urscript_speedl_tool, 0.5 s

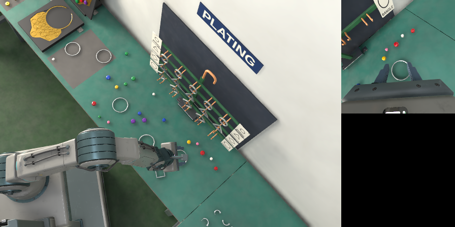R 176 1431 274, 56 81 21, 12 17 -98, 50. Base. Camera 1485, 9 95 30, 100 -9 0

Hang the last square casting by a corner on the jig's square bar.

speedl(in_tool([-0.095, 0.073, -0.069, -0.19, -0.69, -0.15]), a=5)
rq_move(140)
set_base([0.000, 0.000, 0.000])
